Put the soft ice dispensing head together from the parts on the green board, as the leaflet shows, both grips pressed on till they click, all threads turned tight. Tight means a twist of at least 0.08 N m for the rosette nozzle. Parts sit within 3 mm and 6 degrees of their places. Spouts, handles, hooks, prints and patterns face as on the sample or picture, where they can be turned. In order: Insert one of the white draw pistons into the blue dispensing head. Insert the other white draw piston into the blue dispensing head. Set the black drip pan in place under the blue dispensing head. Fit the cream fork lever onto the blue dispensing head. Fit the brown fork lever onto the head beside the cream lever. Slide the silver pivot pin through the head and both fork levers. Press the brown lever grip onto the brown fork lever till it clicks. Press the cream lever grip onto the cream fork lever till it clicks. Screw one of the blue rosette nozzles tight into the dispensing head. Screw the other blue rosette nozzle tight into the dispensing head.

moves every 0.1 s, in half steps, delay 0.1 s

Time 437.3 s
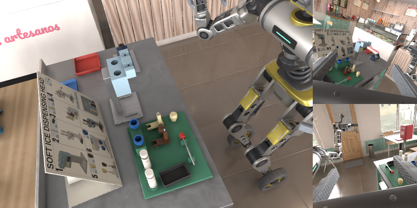C550 R534620461512507401401493487110e542687520 L569607333415507553552492585110e631672319

hold
B500500504
B500500515
B500500531
R501500498 L503500499 B500500546
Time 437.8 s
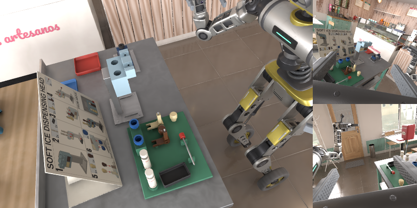C550 R533620459515507401401493485110e540687518 L572607332414507550550492586110e633672319

B500500558
R501500498 L503500499 B500500566
B500500571
B500500573
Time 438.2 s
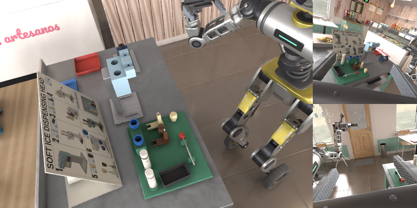C550 R532620442532507406406493467110e529687504 L593607325406507534534492594110e653672322

B500500571
B500500565
B500500556
B500500545
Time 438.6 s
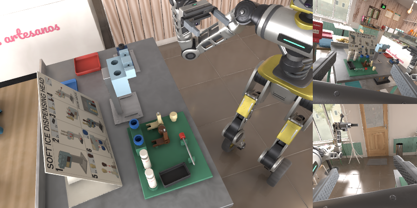C550 R533620424551507414414493449110e518687483 L618607321401507515514492599110e677672331

B500500531
R499500501 L497500500 B500500515
hold
L497500500
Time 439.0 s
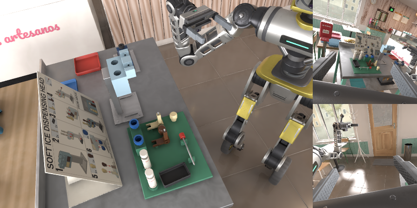C550 R535620417557507418419493442110e515687473 L627607321400507507506492599110e688672337

hold
L500500500
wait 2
E496499
E476494
E446487
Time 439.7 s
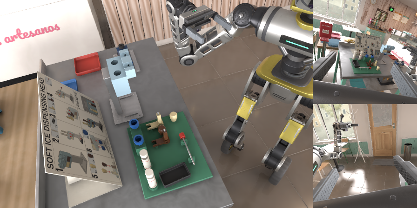C550 R535620417557507418418493443110e515687473 L626607321400507507507492599110e687672337

E419480
E409478
E421481
hold
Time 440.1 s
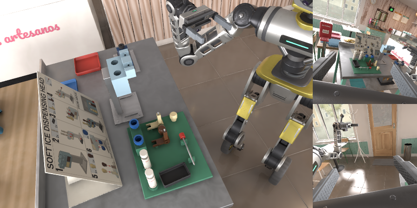C550 R535620417557507418418493443110e515687473 L626607321400507507507492599110e687672337

hold
hold
hold
hold
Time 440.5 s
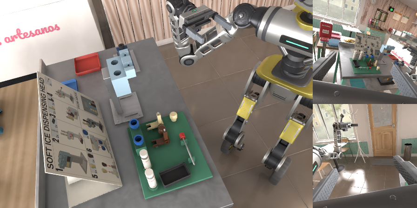C550 R535620417557507418418493443110e515687473 L626607321400507507507492599110e687672337

hold
hold
R487510484503508499460
R473522467507516499460
R459534449512524498460
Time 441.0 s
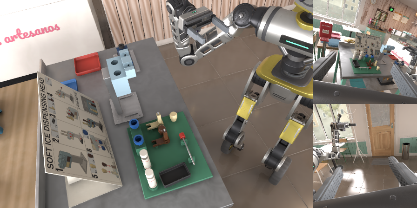C550 R533622415554508416416494446077e515687473 L626607321400507507507492599110e687672337

R448542438514530497478
R443548431516534498500
R441548431516534498500
R439548430516534498500e501500498
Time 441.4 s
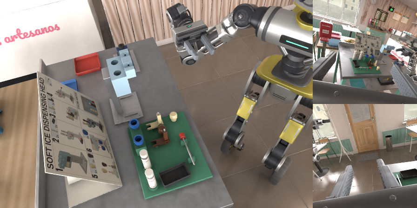C550 R522631402535517408407500464048e516689476 L626607321400507507507492599110e687672337

R439550430516536498500e499500493
R441550431516536498500e496498489
R440548432516536498500
R440546432516536498500
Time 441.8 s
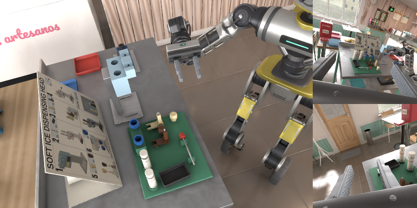C550 R510641387512528405401504489048e516688475 L626607321400507507506492599110e687672337

R440548432514536497500
R441548435514536497500
R441548435516534498500e496496448
R441548435517534496500
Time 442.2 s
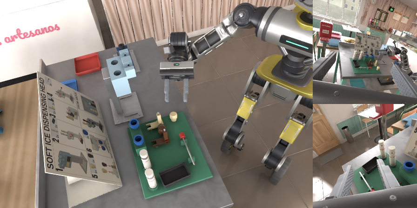C550 R497652373488538408401505515048e514687469 L626607321400507507506492599110e687672337

R442548433517536496500
R441548435516536498500
R442548438516536498500
R446546439514534497500
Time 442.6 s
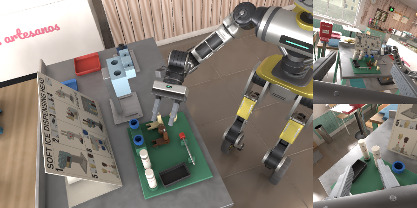C550 R485662360467550420408504540048e514685457 L626607321400507507506492599110e687672337

R452540444513530499500
R462532457511524500500e496472459
R473520471507516499500e487470479
R484510487503510499500e491480492
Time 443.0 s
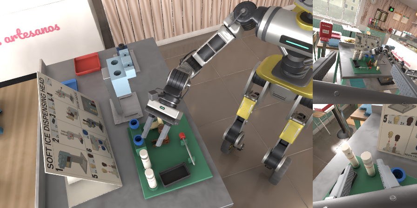C550 R475670349453557432418500557048e514681445 L626607321400507507506492599110e687672337

hold
hold
hold
R492508488e494492499
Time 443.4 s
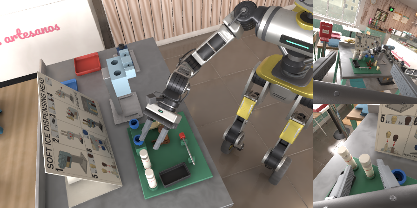C550 R474671348451557434420500560048e513678444 L626607321400507507507492599110e687672337

R484520478e490484498
R480526472e495486491
R480526472500498500500
R483524473
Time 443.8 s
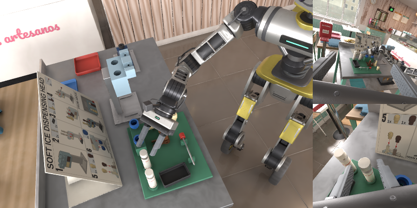C550 R471675343451557434420500559048e512676443 L626607321400507507507492599110e687672337

R485520478
R492510488
hold
hold
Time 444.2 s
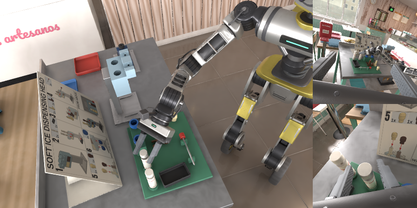C550 R468679340452557434419500559048e513675440 L626607321400507507507492599110e687672337

R499500502500500500460
R499502502500500500460
R500500500500500500460
R500500500500500500490
R500500500500500500490
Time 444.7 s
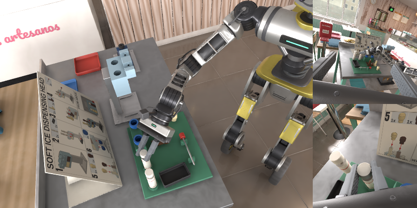C550 R468679340452557434419500559024e513675440 L626607321400507507507492599110e687672337

R500500500500500500490
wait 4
R500476500
R500448500
R499424506500502500500e477454497
R495416517500504500500e473450501
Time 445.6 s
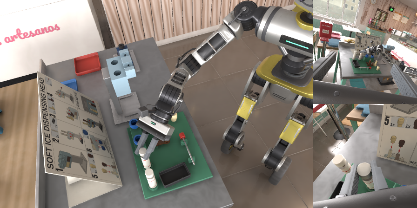C550 R468674340452557434419500559024e512673439 L626607321400507507507492599110e687672337

R486418533500508500500
R477426547500510500500
R469426561500514500500
R463428571500518500500
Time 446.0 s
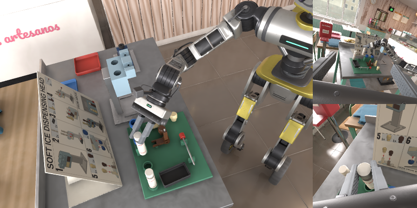C550 R465657346449557436422500563024e507664441 L626607321400507507507492599110e687672337

R461426575500518500500
R460426576500518500500
R459426578500518500500
R457428579500518500500
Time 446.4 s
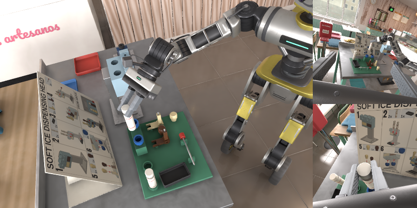C550 R457641362441557443431500572024e503657446 L626607321400507507507492599110e687672337

R458428578500518500500e482448536
R459426578500520500500
R461426579502520501500e489444536
R461428579502518501500e489444535
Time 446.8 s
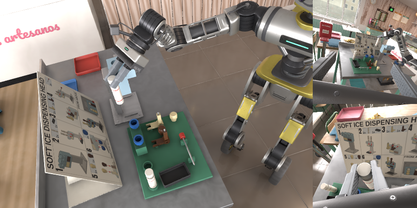C550 R448625379434557452442500581024e499646453 L626607321400507507507492599110e687672337

R463436586499520502500e493452536
R468448593499522502500e495458548
R481474603500522500500
R492500610500522500500
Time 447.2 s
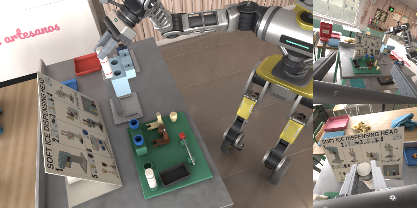C550 R441612397427557463454500589024e498636461 L626607321400507507507492599110e687672337

R499516598500520500500
R503522578500516500500
R505528548500510500500
R503530523
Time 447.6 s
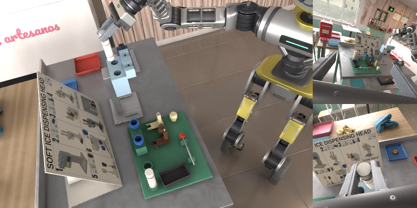C550 R440614418422557473467500595024e498638476 L626607321400507507507492599110e687672337

R499520506
R500508500
R500500500
hold
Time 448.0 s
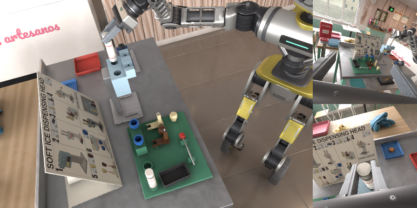C550 R440618421422557475469500595024e498641480 L626607321400507507507492599110e687672337

hold
hold
R500508500501502498500
R500518500499502497500
R498524499
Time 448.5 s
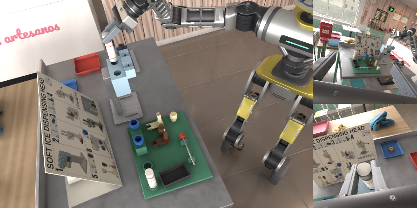C550 R440619421422558475470500595024e498641480 L626607321400507507507492599110e687672337

R499526502
R500532500
R500544500
R498560499
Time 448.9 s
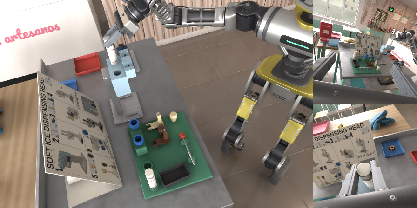C550 R441623421421556475470501595024e499643483 L627607321400507507507492599110e687672337

R496570498
R495570496
R495570496
R494572498
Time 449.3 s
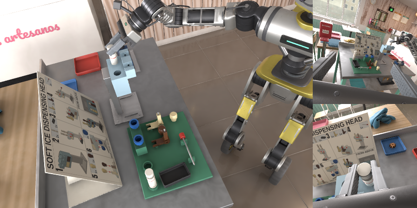C550 R441633421421555474470501595024e500646489 L627607321400507507507492599110e687672337

R494570498
R493564497
R493554497
R494524498
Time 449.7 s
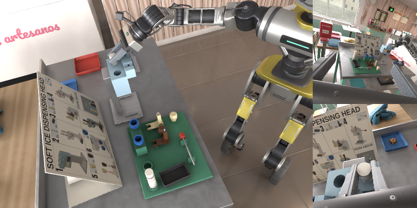C550 R440642421421556475470501595024e502648493 L627607321400507507507492599110e687672337

R498504499
R500500500
R500500500501500498514
R500500500501500498500
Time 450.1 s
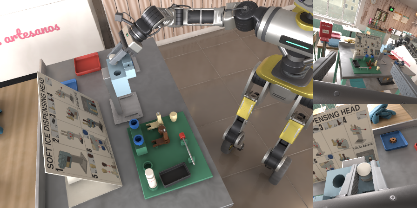C550 R440642421422557475470501595030e502649493 L626607321400507507507492599110e687672337

hold
hold
hold
hold
R519486506
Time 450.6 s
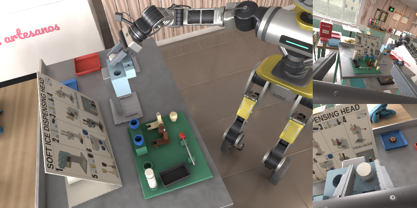C550 R440642421422558475470501595038e502649493 L626607321400507507507492599110e687672337

R539470506500500500510
R552454486500494500500
R555448454500486500500
R547450422499480502500
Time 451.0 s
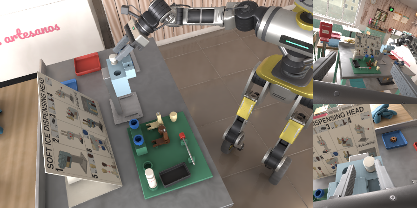C550 R448635419423557473467501594038e501647492 L626607321400507507507492599110e687672337

R537462405499478502500
R533486394499476502500
R532510392499476502500
R531534398499476502500
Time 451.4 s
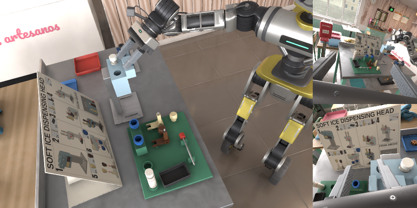C550 R457629399428556460452501588048e498647476 L626607321400507507506492599110e687672337

R531552404499478502500
R531562409497478501500
R529564408497478501500
R531562409499478502500
